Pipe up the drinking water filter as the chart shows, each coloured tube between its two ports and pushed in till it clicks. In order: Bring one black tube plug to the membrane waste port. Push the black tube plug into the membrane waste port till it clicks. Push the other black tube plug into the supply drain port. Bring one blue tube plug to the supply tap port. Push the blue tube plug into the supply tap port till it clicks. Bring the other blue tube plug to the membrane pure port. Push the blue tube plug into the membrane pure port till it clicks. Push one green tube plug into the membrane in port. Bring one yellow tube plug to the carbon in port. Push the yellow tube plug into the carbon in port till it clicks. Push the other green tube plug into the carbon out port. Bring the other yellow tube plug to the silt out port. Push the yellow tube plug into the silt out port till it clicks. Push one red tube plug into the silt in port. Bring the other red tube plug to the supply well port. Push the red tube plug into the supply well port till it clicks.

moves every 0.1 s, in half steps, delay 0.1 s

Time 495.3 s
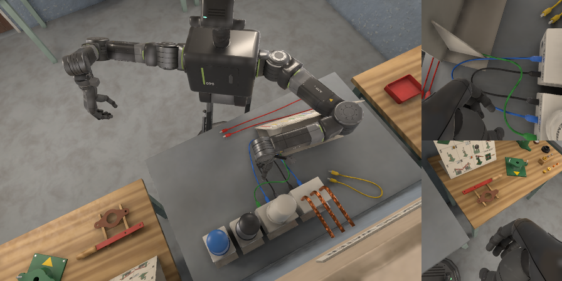C565 R392717391545588514447539424028t515525624i521569625m504568625r488569622l472571610e371709467 L547765334490586449469449420015t515475624i515431626m507457574r490459566l479461560e612703364

L564558527532374541500e580550595
L573548524533370535500e578530606
L578540519532374529500e568514606
L578526515528384521500e554498596
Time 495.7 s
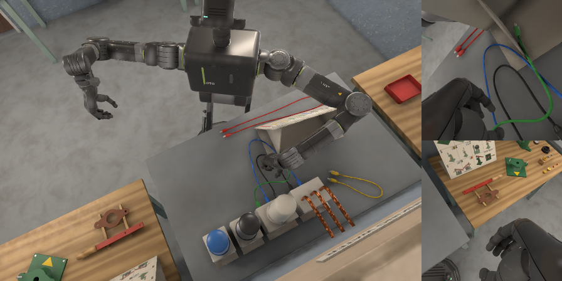C565 R393717391545588514447539424028t515525624i521569625m504568625r488569622l472571610e371709467 L559777340502594465552469420015t515475624i515431626m507457574r490459566l479461560e627712381

L572516507523400516500e542492586
L560508504518422511500
L543504501513450506500
L522502498507474503500
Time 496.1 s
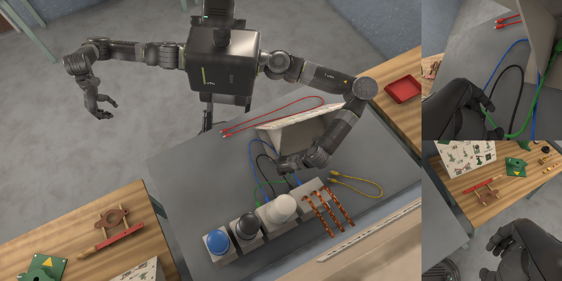C565 R393717392545588514447539424028t515525624i521569625m504568625r488569622l472571610e371709467 L573781343508599486594487469015t515475624i515431626m507457574r490459566l479461560e636711398

hold
hold
hold
hold
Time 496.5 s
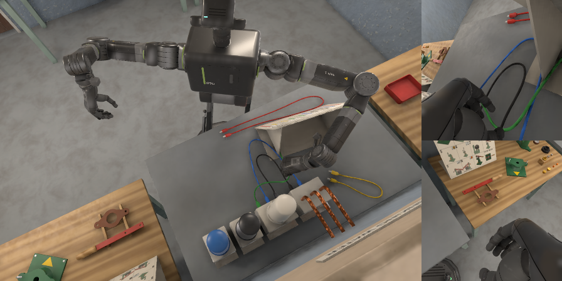C565 R393717391545588514447539424028t515525624i521569625m504568625r488569622l472571610e371709467 L576781343509599490597489480015t515475624i515431626m507457574r490459566l479461560e637710400

hold
hold
hold
L498500498
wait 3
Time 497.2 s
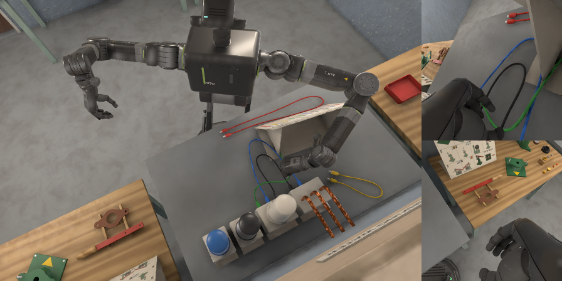C565 R393717391545588514447539424028t515525624i521569625m504568625r488569622l472571610e371709467 L576781343509599489597489480015t515475624i515431626m507457574r490459566l479461560e637711400

L513522492t500497500i500504500
L522546486t500495500i500506500
L520556488i500506500
L509548492t500496500i500505500
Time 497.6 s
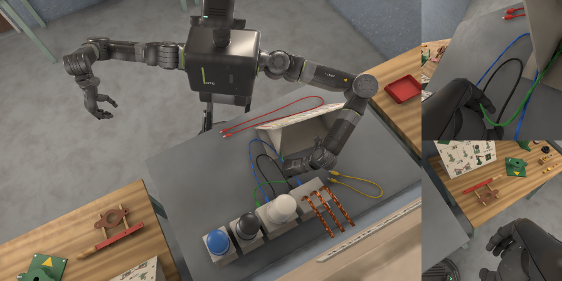C565 R393717392545588514447539424028t515525624i521569625m504568625r488569622l472571610e371709467 L578787342509599490597489480010t515471624i515435626m507457574r490459566l479461560e637712399

L502538498i500504499
L500532500t501489497i502512496m500500498r500500499l500500498
L500524500t500499500i500502500m499500500r500501500l501500500
L500518500t501495498i501505498m500500499r500500499l500500499
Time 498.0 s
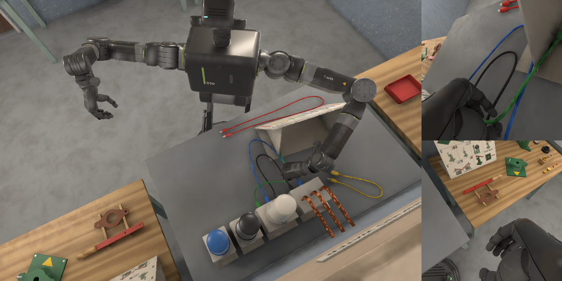C565 R393717391545588514447539424028t515525624i521569625m504568625r488569622l472571610e371709467 L579794341509599490597489480000t516464623i516445624m507457573r490459565l478461559e636714397

Lt499504502i499494502m500500501r500500501l500500501
Lm500500501r500500501
Lt499503501
Lt500496500i500504500
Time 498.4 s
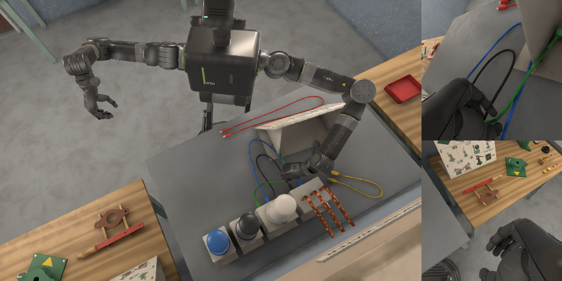C565 R393717391545588514447539424028t515525624i521569625m504568625r488569622l472571610e371709467 L579796342509599490597489480003t515467625i516440625m506457574r490460566l478461560e636715397

Lt500493500
Lt500494500i501505500
L500500498t500495500i501505500
Lt500493500i501506500
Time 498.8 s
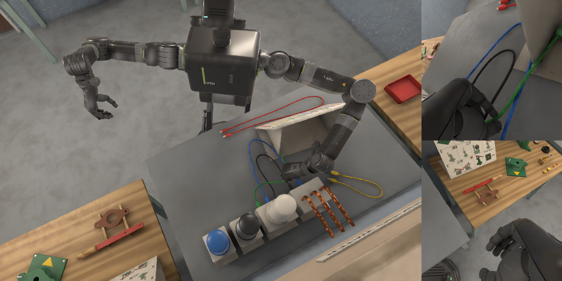C565 R393717391545588514447539424028t515525624i521569625m504568625r488569622l472571610e371709467 L579796342509599489597489480000t515463625i516443626m506457574r490460566l478461560e636715397

Lt500492499i501507499
Lt500490499i501508498
Lt501486495i502513496l501500499
Lt503469486i505529486m500500497r500500497l501500498
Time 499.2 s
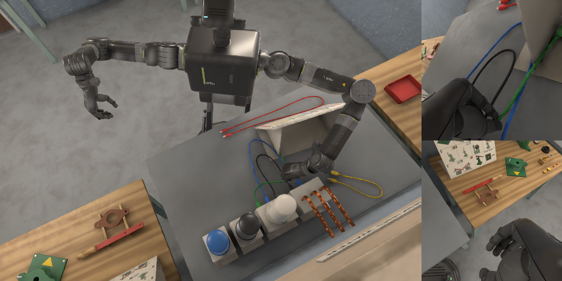C565 R393717391545588514447539424028t515525624i521569625m504568625r488569622l472571610e371709467 L579796341509599489597489480000t515462627i516445627m506457574r490460566l478461560e636715397

Lt506453475i510544473l501500497
Lt506448471i510546468m500500497r500500497
Lm500500497r500500497l501500497
Lt507450471m500500497r500500497
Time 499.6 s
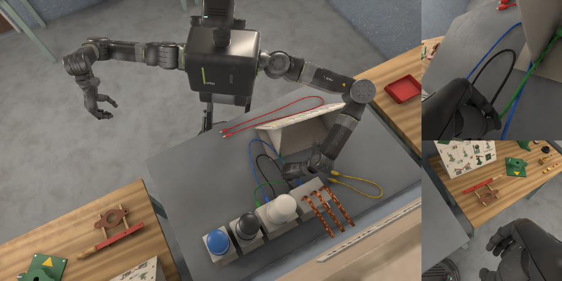C565 R393717391545588514447539424028t515525624i521569625m504568625r488569622l472571610e371709467 L579796341509599489597489480000t515460626i516446626m506457571r490460563l479461557e636715397

Lm500500497r500500497l500500498
Lm500500497r500500497l500500498
L500496498m500500497l500500498
L499480496m500500497r500499497l500499498
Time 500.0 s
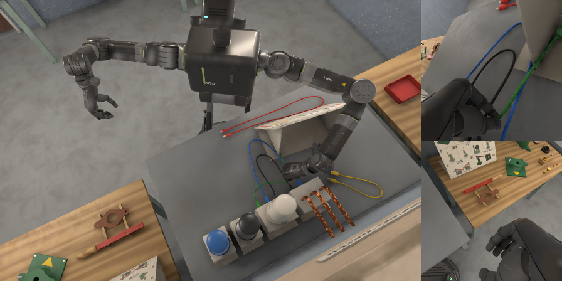C565 R393717391545588514447539424028t515525624i521569625m504568625r488569622l472571610e371709467 L579796341509599489597489480000t515460626i516445627m506456567r490460559l479461554e636715397

L497462492m500500497l500499498
L494450489m500499498
L492448489m500499498r500499499l500499499
L490446490502498500500m500499499
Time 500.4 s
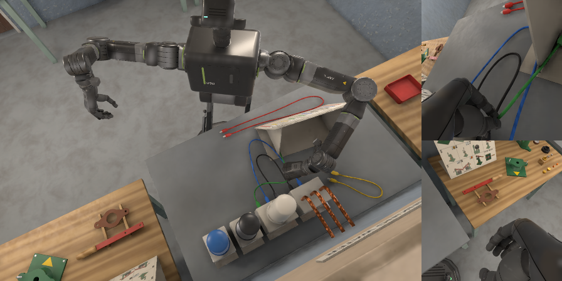C565 R393717391545588514447539424028t515525624i521569625m504568625r488569622l472571610e371709467 L578789340509599489597489480000t515460626i516445627m506456564r490459557l479460552e636713397

L486444490504496499500r499498499l500499499
L481440487504494499500
L478440488506494499500
L467438488506490499500
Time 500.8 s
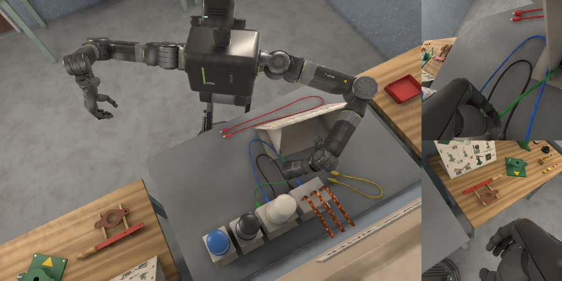C565 R393717391545588514447539424028t515525624i521569625m504568625r488569622l472571610e371709467 L575778338509599491598489483000t515460626i516445627m506455563r490457556l478459551e636712397

L458438491508484501500
L450436491508482501500
L448438491508480501500
L442446492504478501500
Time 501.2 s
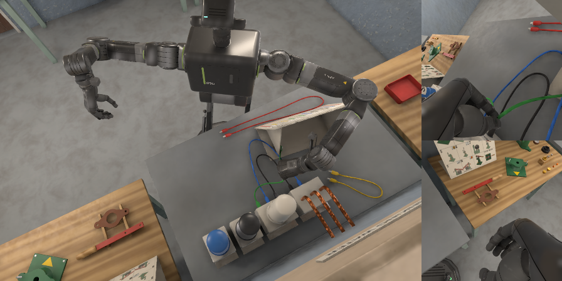C565 R393717391545588514447539424028t515525624i521569625m504568625r488569622l472571610e371709467 L567766337510599498599490492000t514460626i516445627m506455563r490457556l478459551e634712393

L438458493502474502500
L432466494500472502500e485492470
L432470494500472502500
L438476495499472504500
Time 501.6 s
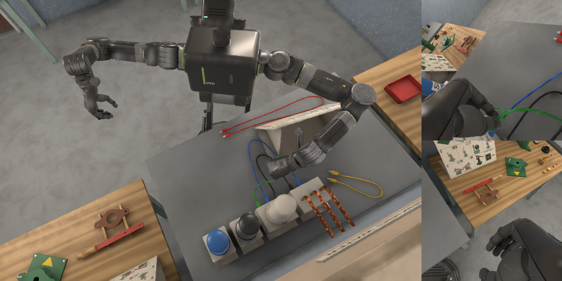C565 R393717391545588514447539424028t515525624i521569625m504568625r488569622l472571610e371709467 L555758336510600501599490509000t514460626i516445627m506455563r490457556l478459551e631711387

L445488498499474504500
L449494497499474504500
L451494497499474504500
L451494497499474504500
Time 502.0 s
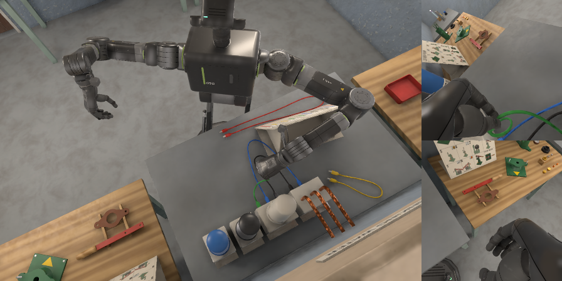C565 R393717391545588514447539424028t515525624i521569625m504568625r488569622l472571610e371709467 L544756336507600502596493526000t514459626i516445627m506455563r490457556l478459551e628711382

L453494498499476504500
L467498500498484502500
hold
hold
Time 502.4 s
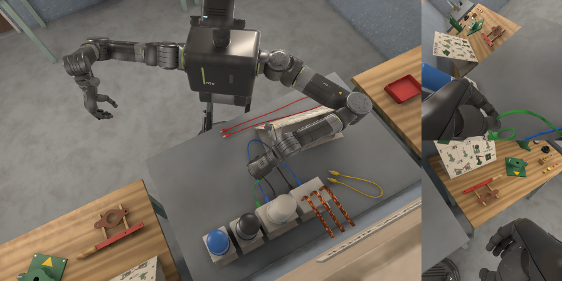C565 R392717391545588514447539424028t515525624i521569625m504568625r488569622l472571610e371709467 L536755335505600502592495539000t514459626i516445627m506455563r490457556l478459551e625712378

hold
hold
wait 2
L504500499
hold
